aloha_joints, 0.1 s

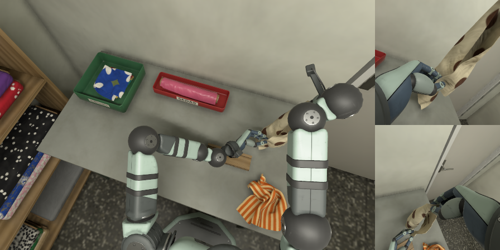R joints 150 -17 8 37 61 -77 17, 578 -115 402, 20 33 -92, 58 -80 -16, 0, tips 12 37 103, 17 46 105, 3 45 104, -11 42 102. L joints 119 22 40 115 -27 41 14, 539 -68 158, 20 -97 -14, -98 -20 -1, 0, tips 13 -35 103, 17 -47 105, 3 -48 104, -10 -44 102. Torso joints 591. Base. Camera 164 101 957, 38 15 -91, 35 -94 -1
[2.075, 0.385, 0.706, 2.008, -0.470, 0.721, 0.236, 0.00, 0.013, -0.035, 0.103, 0.017, -0.047, 0.105, 0.003, -0.048, 0.104, -0.010, -0.044, 0.102, 2.612, -0.292, 0.136, 0.643, 1.057, -1.351, 0.305, 0.00, 0.012, 0.037, 0.103, 0.017, 0.046, 0.105, 0.003, 0.045, 0.104, -0.011, 0.042, 0.102, 0.591, 0.000, 0.000, 0.000]

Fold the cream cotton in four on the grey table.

[2.218, 0.447, 0.686, 2.079, -0.325, 0.619, 0.310, 0.00, 0.014, -0.046, 0.098, 0.017, -0.039, 0.102, 0.003, -0.046, 0.103, -0.010, -0.044, 0.102, 2.645, -0.290, 0.233, 0.706, 1.215, -1.230, 0.318, 0.00, 0.014, 0.048, 0.098, 0.017, 0.037, 0.101, 0.004, 0.044, 0.103, -0.011, 0.042, 0.102, 0.591, 0.000, 0.000, 0.000]
